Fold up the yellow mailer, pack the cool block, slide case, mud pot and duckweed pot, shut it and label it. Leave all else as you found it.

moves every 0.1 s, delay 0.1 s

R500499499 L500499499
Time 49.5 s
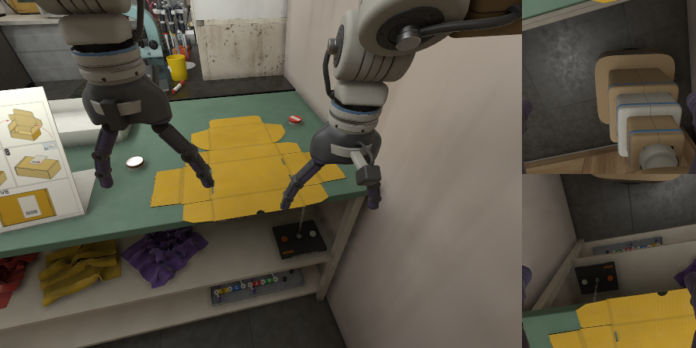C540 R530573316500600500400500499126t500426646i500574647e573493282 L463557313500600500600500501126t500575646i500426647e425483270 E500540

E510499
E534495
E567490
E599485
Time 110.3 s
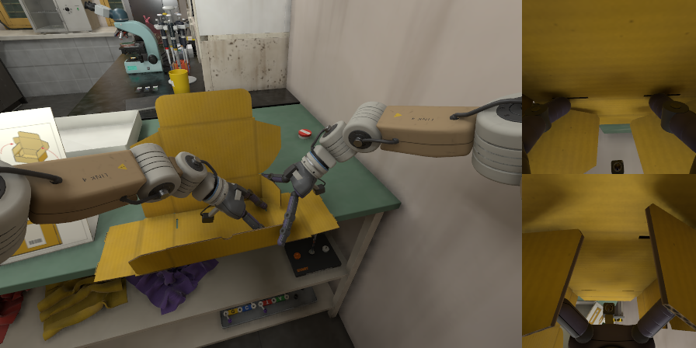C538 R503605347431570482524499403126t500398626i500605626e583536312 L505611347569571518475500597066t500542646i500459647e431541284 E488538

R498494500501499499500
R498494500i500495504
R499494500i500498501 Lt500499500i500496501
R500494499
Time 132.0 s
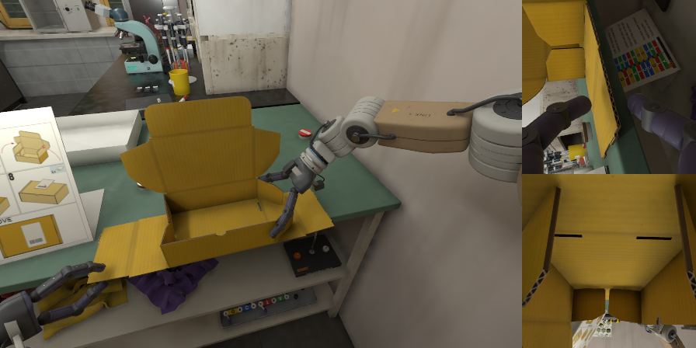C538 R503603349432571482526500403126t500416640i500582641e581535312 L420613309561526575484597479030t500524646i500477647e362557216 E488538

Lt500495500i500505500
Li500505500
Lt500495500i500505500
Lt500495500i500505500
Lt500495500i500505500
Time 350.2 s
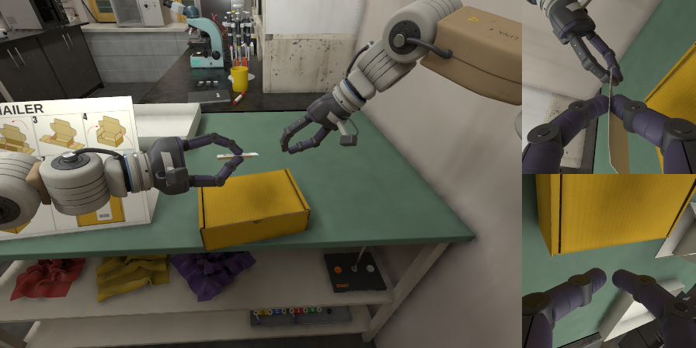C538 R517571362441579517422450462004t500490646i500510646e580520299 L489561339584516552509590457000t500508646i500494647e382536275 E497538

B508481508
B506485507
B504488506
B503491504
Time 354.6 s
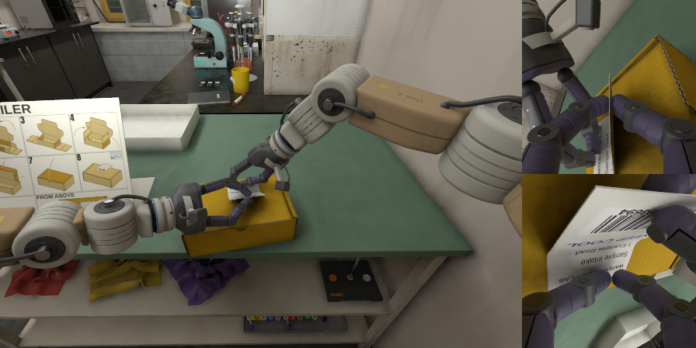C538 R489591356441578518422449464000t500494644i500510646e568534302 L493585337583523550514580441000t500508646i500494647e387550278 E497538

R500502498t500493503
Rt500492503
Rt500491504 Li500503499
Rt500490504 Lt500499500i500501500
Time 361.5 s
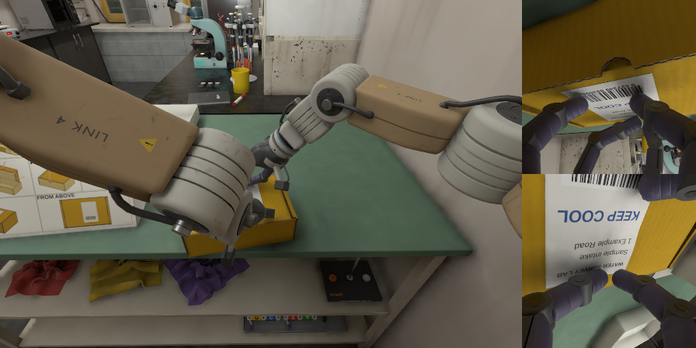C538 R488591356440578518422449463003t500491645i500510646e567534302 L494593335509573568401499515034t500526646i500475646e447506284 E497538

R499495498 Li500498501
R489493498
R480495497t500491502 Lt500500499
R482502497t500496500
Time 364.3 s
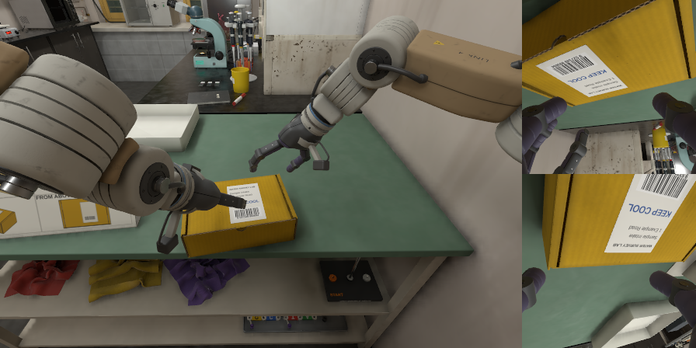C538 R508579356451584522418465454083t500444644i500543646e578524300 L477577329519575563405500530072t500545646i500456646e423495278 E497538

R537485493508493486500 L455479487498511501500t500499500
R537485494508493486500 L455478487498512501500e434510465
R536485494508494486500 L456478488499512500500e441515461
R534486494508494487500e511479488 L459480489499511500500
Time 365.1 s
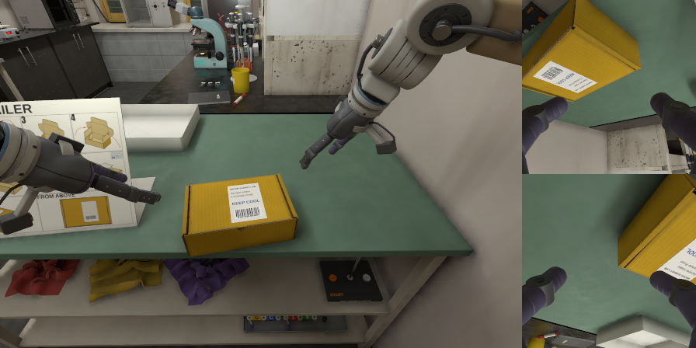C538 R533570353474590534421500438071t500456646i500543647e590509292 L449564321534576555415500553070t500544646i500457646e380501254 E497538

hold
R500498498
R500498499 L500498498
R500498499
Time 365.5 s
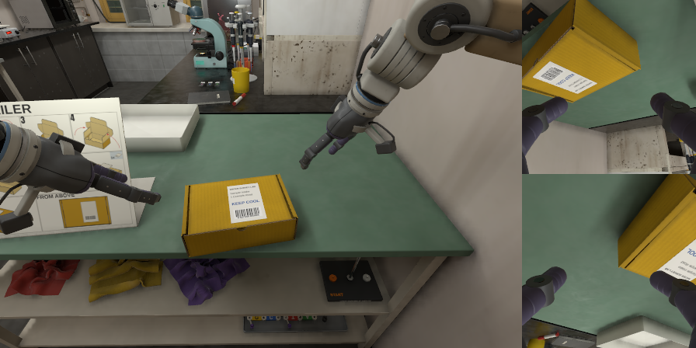C538 R532570353474591533421500438071t500456646i500543647e590509292 L449564321534577555415500553070t500544646i500457646e380501254 E497538

hold
L500499499
R501499499
hold
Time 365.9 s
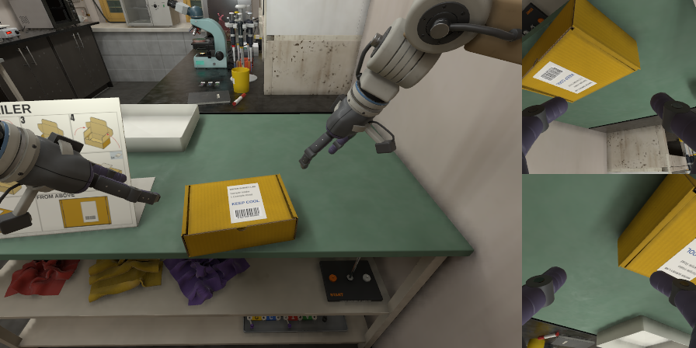C538 R532570353474591533421500438071t500456646i500543647e590508292 L449564321534577555415500553070t500544646i500457646e380501254 E497538

hold
hold
hold
hold
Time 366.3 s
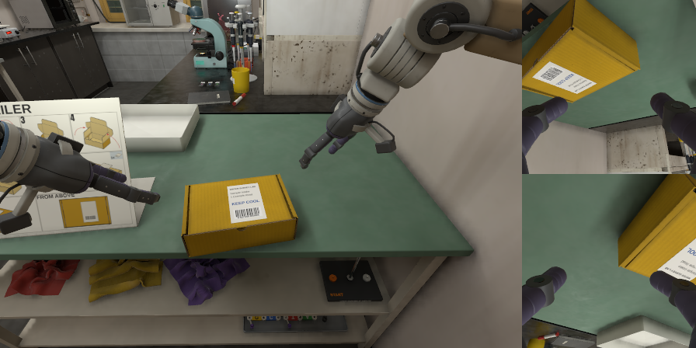C538 R532570353474591533421500438071t500456646i500543647e590509292 L449564321534577555415500553070t500544646i500457646e380501254 E497538

done
